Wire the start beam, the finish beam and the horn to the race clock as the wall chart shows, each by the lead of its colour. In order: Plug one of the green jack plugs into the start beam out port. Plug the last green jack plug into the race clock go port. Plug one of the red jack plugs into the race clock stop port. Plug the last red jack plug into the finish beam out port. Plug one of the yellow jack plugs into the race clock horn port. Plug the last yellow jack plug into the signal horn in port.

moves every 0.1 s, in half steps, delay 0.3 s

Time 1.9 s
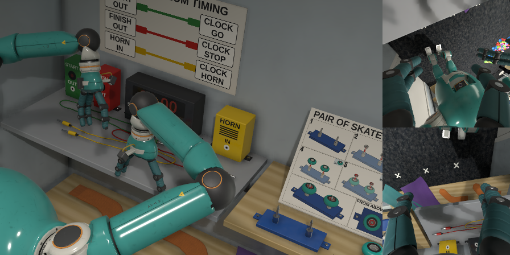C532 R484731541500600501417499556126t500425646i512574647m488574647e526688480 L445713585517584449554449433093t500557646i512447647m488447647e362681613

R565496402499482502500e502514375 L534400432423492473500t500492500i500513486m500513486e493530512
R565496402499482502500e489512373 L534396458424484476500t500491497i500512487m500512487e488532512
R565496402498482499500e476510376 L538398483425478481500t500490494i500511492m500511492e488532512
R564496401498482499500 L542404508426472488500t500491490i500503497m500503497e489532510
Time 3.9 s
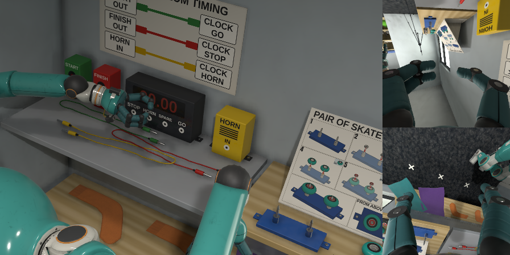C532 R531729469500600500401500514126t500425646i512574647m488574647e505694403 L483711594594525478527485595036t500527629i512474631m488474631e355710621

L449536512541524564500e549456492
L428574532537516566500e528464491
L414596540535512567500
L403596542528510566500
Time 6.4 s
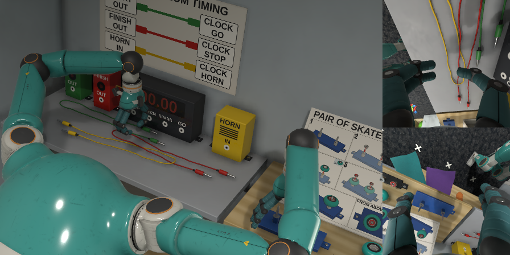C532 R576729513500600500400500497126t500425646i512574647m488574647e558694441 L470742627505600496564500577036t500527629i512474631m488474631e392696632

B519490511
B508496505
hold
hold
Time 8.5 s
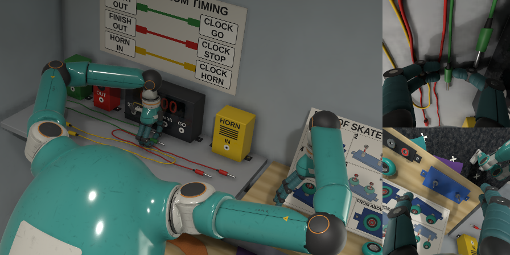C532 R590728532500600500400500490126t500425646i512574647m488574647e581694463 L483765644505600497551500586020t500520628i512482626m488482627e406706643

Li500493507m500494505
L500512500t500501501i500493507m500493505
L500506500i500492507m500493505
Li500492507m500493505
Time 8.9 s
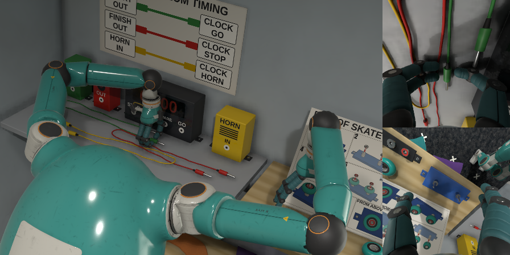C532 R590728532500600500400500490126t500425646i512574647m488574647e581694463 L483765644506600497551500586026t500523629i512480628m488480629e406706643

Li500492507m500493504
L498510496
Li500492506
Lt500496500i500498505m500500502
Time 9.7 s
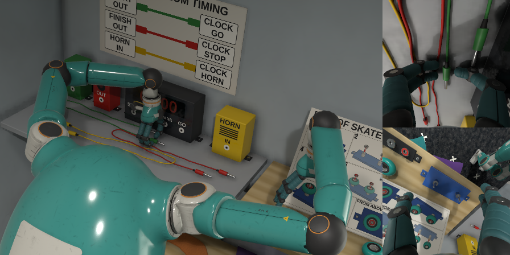C532 R591728533500600500400500490126t500425646i512574647m488574647e581694463 L483764644505600497551500586025t500522630i512480631m488479631e406706643

Lm500505500
Lt500497500m500505501
Lt500496500
Lt500496500m500500501
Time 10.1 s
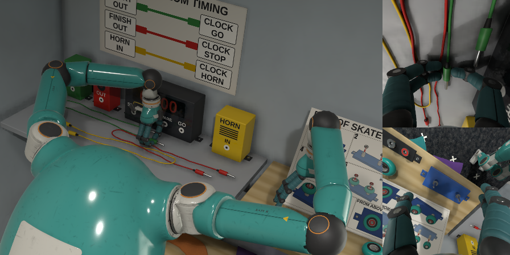C532 R590728532500600500400500490126t500425646i512574647m488574647e581694463 L483765644505600497551500586015t500517630i512484629m488485630e406706643

Lt500496497i500502500m500504498
Lt500490492i500508497m500510495
Lt500485488i500513494m500515492
Lt500486490
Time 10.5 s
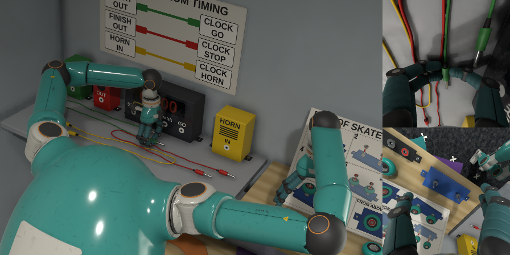C532 R590728532500600500400500490126t500425646i512574647m488574647e581694463 L483765644505600497551500586011t500513630i512484629m488487630e406706643

Li500511496
Lt500486490m500514493
hold
Li500511496m500515493
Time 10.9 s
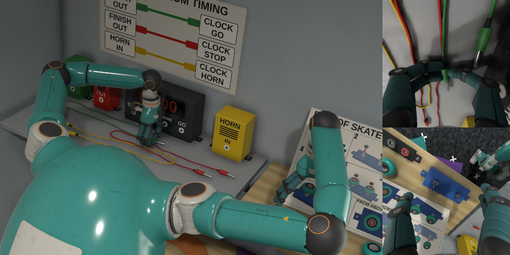C532 R591728533500600500400500490126t500425646i512574647m488574647e581694463 L483765644505600497551500586006t500511628i512487627m488488629e406706643

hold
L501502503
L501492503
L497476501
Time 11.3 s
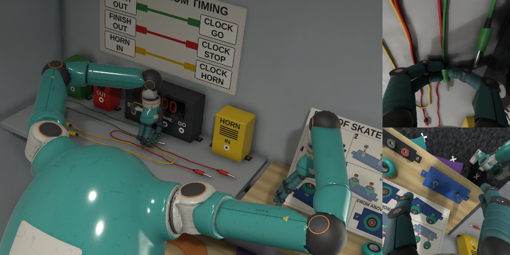C532 R591728532500600500400500490126t500425646i512574647m488574647e581694463 L483765644506600497551500586006t500511628i512488627m488488629e406706643

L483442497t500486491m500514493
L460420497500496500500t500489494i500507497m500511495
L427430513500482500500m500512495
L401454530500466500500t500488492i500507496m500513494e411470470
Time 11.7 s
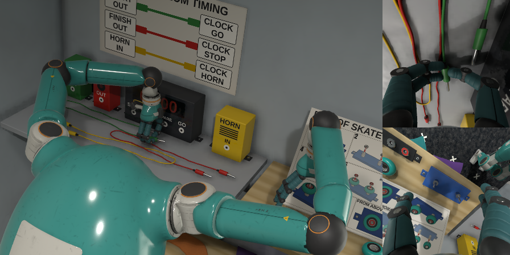C532 R591728533500600500400500490126t500425646i512574647m488574647e581694463 L483761644505600497551500586005t500511628i512489628m488489630e405705642

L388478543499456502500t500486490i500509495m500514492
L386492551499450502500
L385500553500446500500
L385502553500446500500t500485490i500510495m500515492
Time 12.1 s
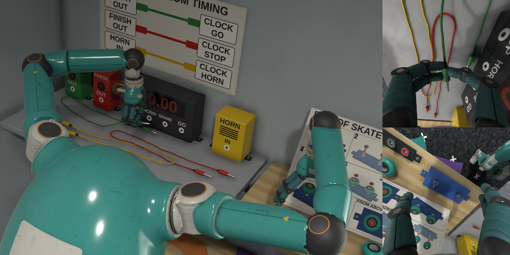C532 R591728533500600500400500490126t500425646i512574647m488574647e581694463 L466748648506600498535499594005t500511629i512489629m488489631e392699638

L382500553500448500500
L385500553499448502500t500485489i500510494
L385500553499448502500m500516491
L385500553500448500500t500484488i500511493
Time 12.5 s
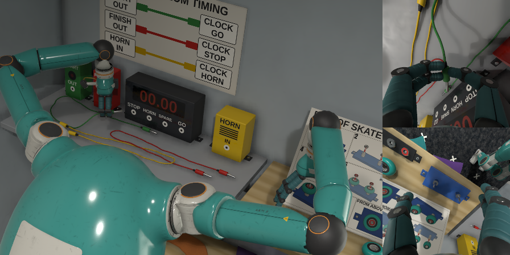C532 R591728533500600500400500490126t500425646i512574647m488574647e581694463 L440748659506600500496500600005t500511629i512489629m488489631e372698629

L385500553500448500500
L385502553499446502500
L388510555501446503500
L401522557502446501500
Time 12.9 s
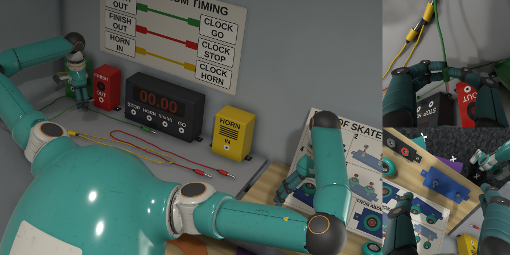C532 R591728533500600500400500490126t500425646i512574647m488574647e581694463 L415748671506600502458501591005t500511629i512489629m488489631e360697619

L436540557500454500500
L471550557500464500500
L498534543501482503500
L506512525501494503500
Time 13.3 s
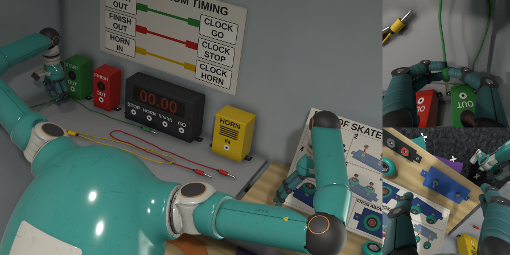C532 R591728533500600500400500490126t500425646i512574647m488574647e581694463 L393751683505600504426501567005t500511629i512489629m488489631e356697614

L506500510
hold
L503500499
hold
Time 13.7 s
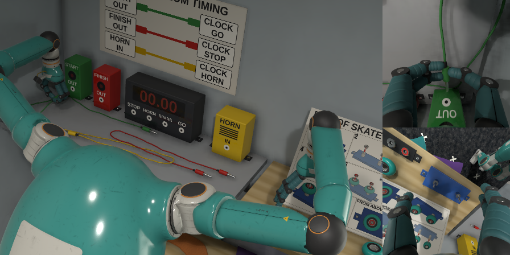C532 R591728533500600500400500490126t500425646i512574647m488574647e581694463 L392757691503600504418500557005t500511629i512489629m488489631e360700620

L503500502
L511500513499500502500
L520500526496500502500
L526500534493500503500
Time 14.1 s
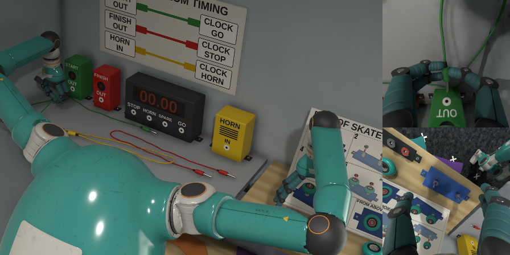C532 R591728533500600500400500490126t500425646i512574647m488574647e581694463 L392757691503600504418500558005t500511629i512489629m488489631e360700620

L526498534
L521498527499502502500
L513500522
L510500518
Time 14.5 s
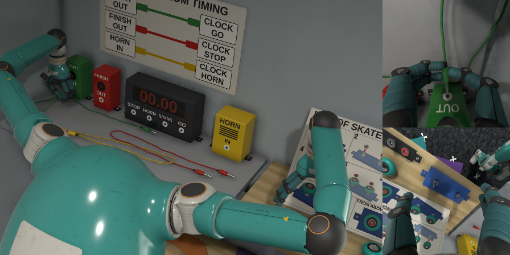C532 R591728533500600500400500490126t500425646i512574647m488574647e581694463 L397757697501600501418501558005t500511629i512489629m488489631e369703628

L511500516500500500500
L508500510
hold
hold
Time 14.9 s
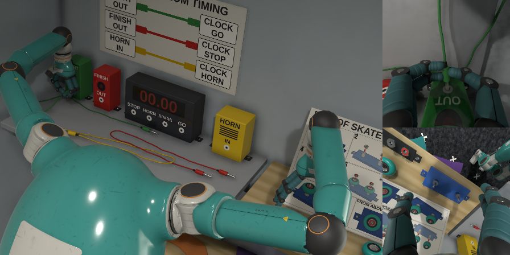C532 R590728533500600500400500490126t500425646i512574647m488574647e581694463 L399757701501600501418500558005t500511629i512489629m488489631e372704631

hold
L510498511507500497500
L513498517511500493500
L516498521512502491500
L520498526512502491500
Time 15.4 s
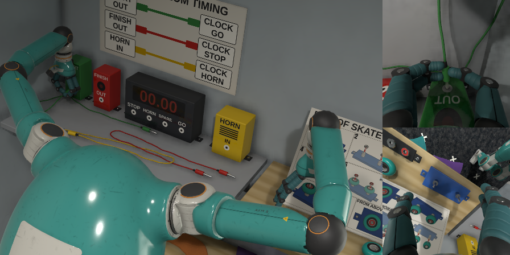C532 R590728533500600500400500490126t500425646i512574647m488574647e581694463 L399757701500600501418500557005t500511629i512489629m488489631e373705631

L518500525
L522500529
hold
hold
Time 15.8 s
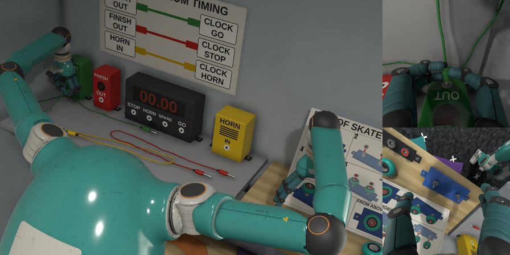C532 R590728532500600500400500490126t500425646i512574647m488574647e581694463 L400756703504600507418500558005t500511629i512489628m488489631e372705630

hold
hold
L506502501
L502502492
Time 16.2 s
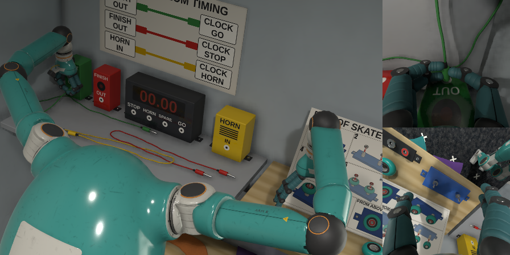C532 R590728532500600500400500490126t500425646i512574647m488574647e581694463 L401756706505600508418500558006t500511629i512489628m488489631e374705631

L502502492501500498500
L502502492
hold
hold
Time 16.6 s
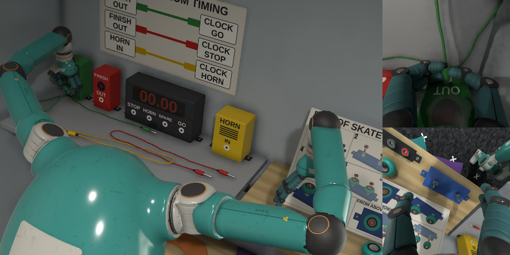C532 R591728533500600500400500490126t500425646i512574647m488574647e581694463 L401756706506599509418500558005t500512629i512489628m488489631e372705631

L503502495t500487491i500507497m500511493
Lt500495497i500503499m500504498
L501500494t500501500i500499500m500499500
L500498493t500502500i500498500m500498500
L498490492t500503500i500496500m500496500
L494480487t500504500i500495501m500495500
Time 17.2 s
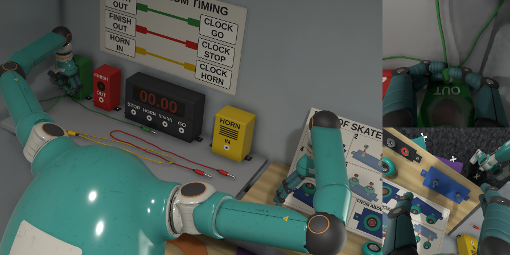C532 R591728533500600500400500490126t500425646i512574647m488574647e581694463 L401756706506599509418500558006t500512630i512490628m488489631e372705631

L486464473t500512500i500487502m500488500
L478452454501502498500t500518501i500479507m500481501
L484454430502504497500t500518507i500473518m500475512
L499466411503506495500t500518513i500480515m500480514
